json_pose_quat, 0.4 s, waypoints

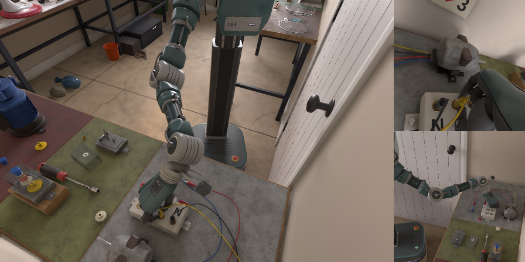R 728 -251 38, 5 3 -100, 59 -81 1, 0, tips 12 37 105, 18 59 108, 7 45 63, -10 43 56, -22 42 51. Base. Camera 970 -160 655, -67 1 -74, 0 100 2
{"arm": {"position": [0.728, -0.251, 0.038], "rotation": [0.007, -0.951, -0.309, -0.031], "gripper": 0.000, "thumb": [0.012, 0.037, 0.105], "index": [0.018, 0.059, 0.108], "middle": [0.007, 0.045, 0.063], "ring": [-0.010, 0.043, 0.056], "little": [-0.022, 0.042, 0.051]}, "base": [0.000, 0.000, 0.000]}

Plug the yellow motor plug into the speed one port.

{"arm": {"position": [0.728, -0.249, 0.037], "rotation": [0.007, -0.950, -0.310, -0.031], "gripper": 0.003, "thumb": [0.012, 0.035, 0.105], "index": [0.018, 0.061, 0.108], "ring": [-0.010, 0.043, 0.055]}}
